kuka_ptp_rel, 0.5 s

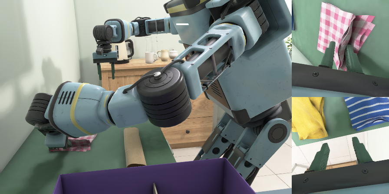R joints 110 60 -88 114 86 -88 -37, 455 -295 912, 0 0 -100, 100 1 0, 50. L joints 84 37 -69 69 110 -68 -169, 569 157 808, -7 -70 -71, 8 71 -70, 23. Torso joints 417. Base. Camera 396 910 1153, -10 -95 -28, -99 11 -4

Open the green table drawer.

R: PTP_REL {A1 0.11, A2 0.04, A3 0.07, A4 0.09, A5 0.06, A6 -0.08, A7 0.04}
L: PTP_REL {A1 3.78, A2 1.80, A3 -3.70, A4 2.75, A5 -2.29, A6 -0.28, A7 3.88}
L: GRIP(31.1)
